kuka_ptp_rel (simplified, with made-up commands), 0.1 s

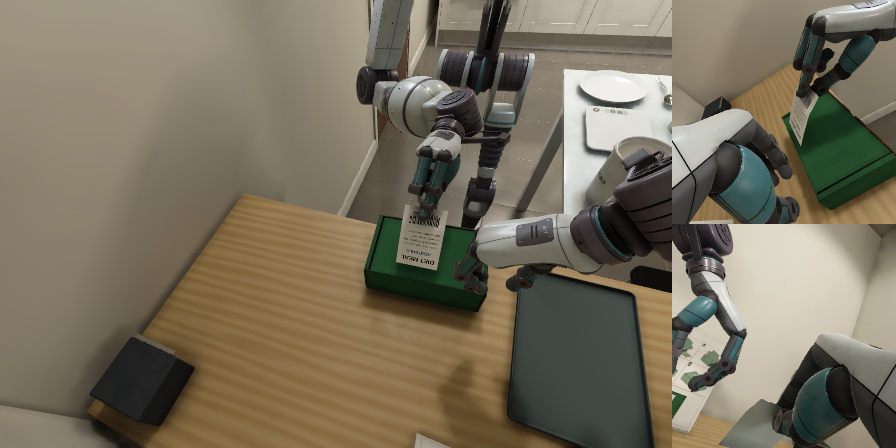R joints 14 14 -38 116 -59 -56 69, 648 -36 1026, 81 -7 -58, 56 -19 81, 0, tips 22 47 153, 25 63 155, 8 55 80. L joints 77 36 -75 78 99 -66 -50, 740 101 1012, 0 6 -100, -9 99 6, 24, tips 22 -35 154, 30 -80 154, 6 -80 154. Torso joints 570. Base. Camera 1033 12 1500, -52 -32 -79, -37 92 -13

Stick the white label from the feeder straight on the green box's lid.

R: PTP_REL {A1 -0.87, A2 -0.02, A3 -0.09, A4 -0.99, A5 -2.75, A6 0.96, A7 3.00}
R: GRIP(0.5)
R: SET_index({index_x 0.1, index_y -0.9, index_z -0.3})
L: PTP_REL {A1 -0.33, A2 -1.24, A3 -0.24, A4 0.41, A5 -1.15, A6 0.74, A7 1.60}
L: GRIP(24.4)
